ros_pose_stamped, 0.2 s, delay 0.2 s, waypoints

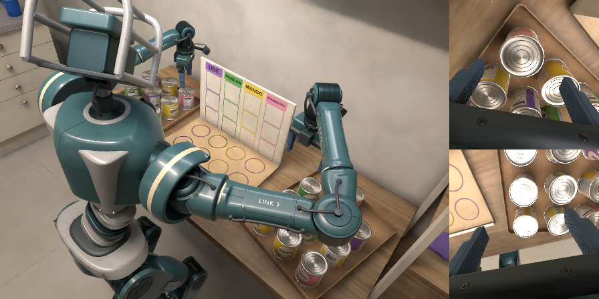R 404 -339 275, 2 0 -100, -6 -100 0, 97. L 576 323 152, -1 0 -100, -86 -50 1, 96. Base. Camera -258 -561 914, 57 44 -70, 66 -75 7
right_pose: {position: {x: 0.4042, y: -0.3387, z: 0.2748}, orientation: {x: 0.999, y: -0.031, z: 0.011, w: 0.000}}
right_gripper: {position: 0.0967}
left_pose: {position: {x: 0.5759, y: 0.3232, z: 0.1516}, orientation: {x: 0.867, y: -0.498, z: -0.002, w: 0.002}}
left_gripper: {position: 0.0958}
base: {forward: 0.0000, left: 0.0000, turn_left: 0.000}

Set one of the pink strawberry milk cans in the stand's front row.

right_pose: {position: {x: 0.4256, y: -0.4338, z: 0.2073}, orientation: {x: 0.983, y: -0.170, z: 0.065, w: 0.012}}
right_gripper: {position: 0.0870}
left_pose: {position: {x: 0.5752, y: 0.3235, z: 0.1221}, orientation: {x: 0.866, y: -0.499, z: 0.002, w: 0.002}}
left_gripper: {position: 0.0870}
base: {forward: -0.0002, left: -0.0002, turn_left: 0.000}
